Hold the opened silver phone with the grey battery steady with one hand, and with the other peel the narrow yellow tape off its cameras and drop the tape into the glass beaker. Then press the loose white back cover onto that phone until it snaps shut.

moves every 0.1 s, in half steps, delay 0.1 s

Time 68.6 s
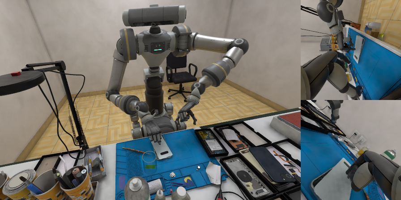C529 R505628372517593467543462418000t517537568i515540605m505536563r492534556l481533550e429602459 L541612384513576436598500520045t512500601i513421602m505463562r492466555l482467550e617533443

R502506499 L483534440507500502500t502509501i501492500
R502508499 L479542425507502502500t499506500i501494499
R502510499 L478548421507502502500
R500508500 L480550435507500502500
R500506500 L484550457
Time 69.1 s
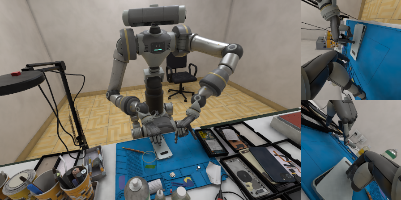C529 R505631372517593467543463418000t517537568i515540605m505536563r492534556l481533550e430603459 L536623366511580441598500519061t513510603i513411604m505463562r492466555l482467550e605537433

R500504500 L490542478503500501500
R500506500 L495532491
Ri499501500 L497520499
L498514501
hold
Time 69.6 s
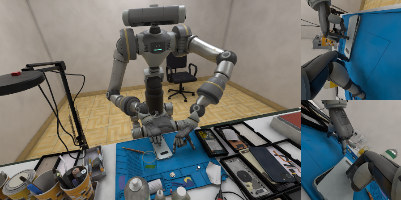C529 R505631372518593466543462418000t517537568i515540604m505536563r492534556l481533550e430603460 L534632362511581443598500519060t513510603i513411604m505463562r492466555l482467550e597545430

Ri499502501
hold
hold
hold
L498502501
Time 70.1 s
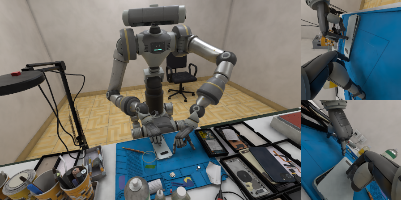C529 R505631372518593466543462418000t517537568i514540605m505536563r492534556l481533550e430603460 L534632362511581442598500519060t513510603i513411604m505463562r492466555l482467550e597546430

Ri500501500 L498504501
L496504501
Ri500499500 L496502499
Ri500499500 L493500498
L493500498
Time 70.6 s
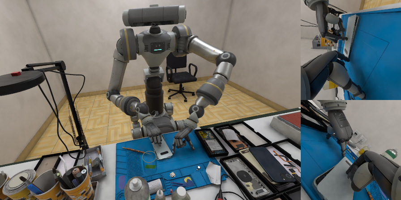C529 R505631372518593466543462418000t517537568i514540605m505536563r492534556l481533550e430603460 L533633362511581442598500519060t513510603i513411604m505463562r492466555l482467550e597547430

Ri500501500 L493500498
L493500498
hold
Ri499502501 L496500499
L496500499
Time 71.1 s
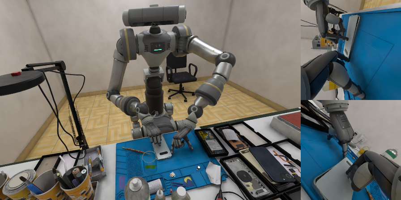C529 R505631372518593466543462418000t517537568i515539604m505536563r492534556l481533550e430603460 L532633362511581442598500519060t513510603i513412604m505463562r492466555l482467550e596547429

L496500499i500498499
hold
hold
hold
Li499500500
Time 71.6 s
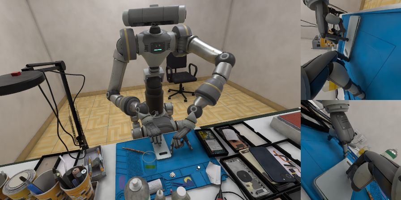C529 R505631372518593466543462418000t517537568i514541605m505536563r492534556l481533550e430603460 L531633362511581442598500519060t513510603i513412604m505463562r492466555l482467550e595547429

Li500502500
L497500499i500503501
Ri499500500 Li500501501
Ri499500500 L497502499i500498500
Ri499500500
Ri499500500 Li500498499
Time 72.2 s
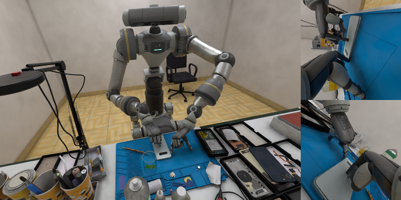C529 R505631372518593466543462418000t517537568i514541605m505536563r492534556l481533550e430603460 L531633362511581442598500519060t513510603i513413604m505463562r492466555l482467550e595547429

Ri499500500 L502498499
Ri499500500 L506496500
Ri499500500 L514490503
Ri499500500 L522480507
Ri500499500 L533462514
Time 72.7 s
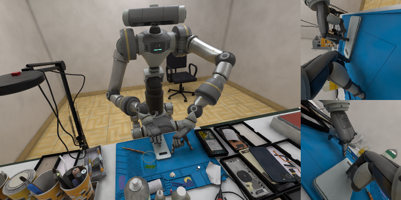C529 R505631372518593466543462418000t517537568i514540605m505536563r492534556l481533550e430603460 L532632362511581442598500519059t513510603i513414605m505463562r492466555l482467550e596546429

L539444524e542440517
L547438534
R500506500 L554444542
L555456546
L551464541
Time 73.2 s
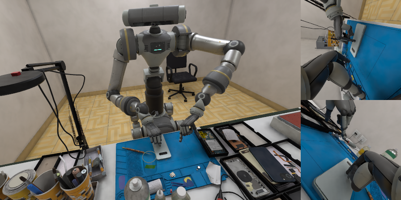C529 R505631372518592466543462418000t517537568i514540605m505536563r492534556l481533550e430603460 L541619368511581442598500519059t513510603i513414605m505463562r492466555l482467550e608532435

L540472532
L527482520
L514492510
L506498504
hold
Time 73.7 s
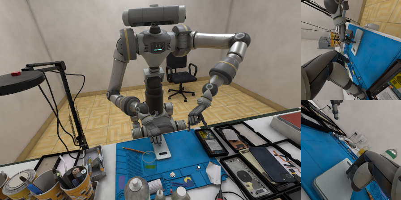C529 R505631372518592466543462418000t517537568i514540605m505536563r492534556l481533550e430603460 L552612377511581442598500519059t513510603i513414605m505463562r492466555l482467550e617526444

hold
hold
L499500498
hold
L499500498
hold
L499500498
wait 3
R500512500
R500516500
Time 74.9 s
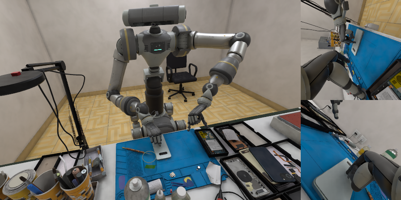C529 R505631372518592466543462418000t517537568i514540605m505536563r492534556l481533550e430603460 L552611377511581442598500519059t513510603i513414605m505463562r492466555l482467550e617526444

R498522501
R498528501
R498532501i500501500
R498536501
R500536500
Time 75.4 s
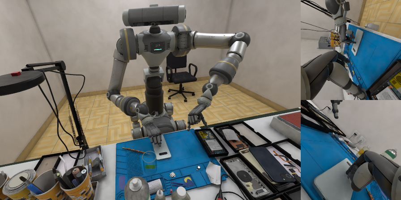C529 R505631371519592465543460419000t517537568i515540604m505536563r492534556l481533550e430603460 L552611378511581442598500519059t513510603i513414605m505463562r492466555l482467550e617526444

R499538503i500502501
Ri499503501
hold
R500538500i500500499
Ri500501500 L502500495
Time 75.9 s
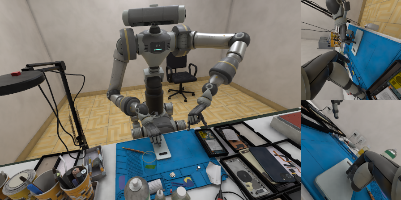C529 R505632372519592465543460419000t517537568i514541605m505536563r492534556l481533550e430603461 L552611378511581442598500519059t513510603i513414605m505463562r492466555l482467550e617526444

hold
hold
hold
R500532500
R500526500
R500518500
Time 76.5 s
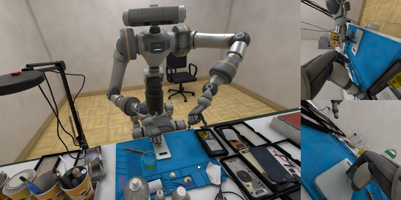C529 R505632372519592465543460419000t517537568i515540604m505536563r492534556l481533550e430603460 L552611378511581442598500519059t513510603i513414605m505463562r492466555l482467550e617526444

R500510500
R500496500
R498478501
R495452504
R485434512i500502501
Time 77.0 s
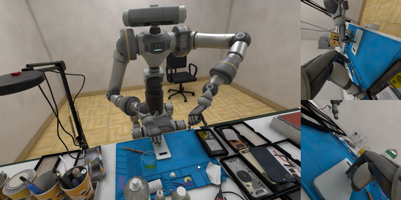C529 R505630372517593467543462418000t517537568i515539604m505536563r492534556l481533550e430603459 L552611377511581442598500519059t513510603i513414605m505463562r492466555l482467550e617525444

R462434529i500501501
R442442545
R436448547
R445456541
R462470529
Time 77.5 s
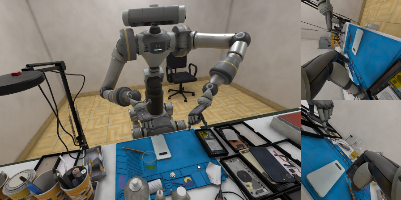C529 R496614379517593466543462418000t517537568i515540604m505536563r492534556l481533550e417597463 L552611377511581442598500519059t513510603i513414605m505463562r492466555l482467550e617525444

R476484517
R490494508
hold
hold
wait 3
R499502498
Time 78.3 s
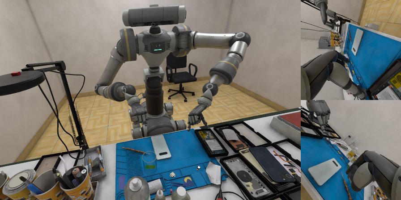C529 R489608385517593467543462418000t517537568i515540605m505536563r492534556l481533550e410593466 L552611377511581442598500519059t513510603i513414605m505463562r492466555l482467550e617525444

hold
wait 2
Rt500501502i499503501
Rt499499514i499515503m500501509r500499504l500499501
Rt497484532i500530504m499509527r499501521l501498512
Rt496464534i501539500m498533539r498523543l499508533
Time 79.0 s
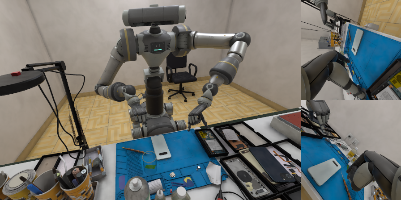C529 R488608384517593467543462418000t517537571i514544606m505536564r492534556l481533550e410593466 L552611377511581442598500519059t513510603i513414605m505463562r492466555l482467550e617525444

Rt496455522i503537497m498550533r498546543l495536539
Rt498466507i503524496m499539518r499554525l494555524
Rm500524503r500533506l495547505
Rt500493498m500511499r500516498l500524495
Rt500497499r500507499l501509496
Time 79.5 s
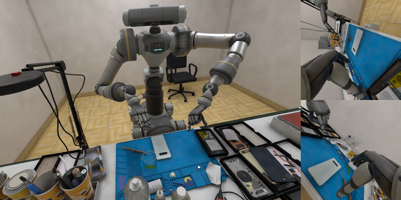C529 R488608384517593467544462418080t513492604i517588605m503584606r490584603l475582588e410593466 L552611377511581442598500519059t513510603i513414605m505463562r492466555l482467550e617525444

Rl501504498
hold
hold
hold
hold
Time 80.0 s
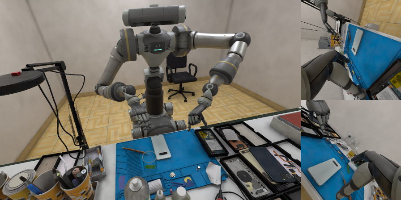C529 R488608384517593467543462418080t513489603i517589604m503590605r490590602l476588586e410593466 L552611377511581442598500519059t513510603i513414605m505463562r492466555l482467550e617525444

hold
hold
hold
hold
hold
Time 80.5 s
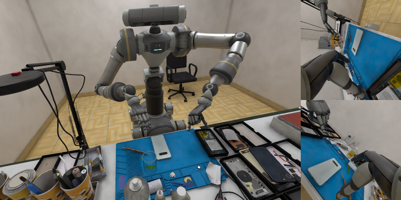C529 R488608384517593467543462418080t513489603i517589604m503590605r490590602l476588586e410593466 L552611377511581442598500519059t513510603i513414605m505463562r492466555l482467550e617525444

done
